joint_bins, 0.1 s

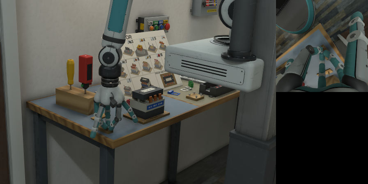R joints -36 46 124 -1 10 36, 380 229 27, 1 0 -100, 100 0 1, 6, tips 0 -10 147, 103 -33 138, 7 9 146, -6 9 146, -100 -33 139. Torso joints 784. Base. Camera -519 1077 548, 64 -71 -30, -73 -68 4

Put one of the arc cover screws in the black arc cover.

128 126 129 128 129 128 0 128 128 128 128 128 128 128 128 128 128 127 128 129 128 129 128 128 128 128
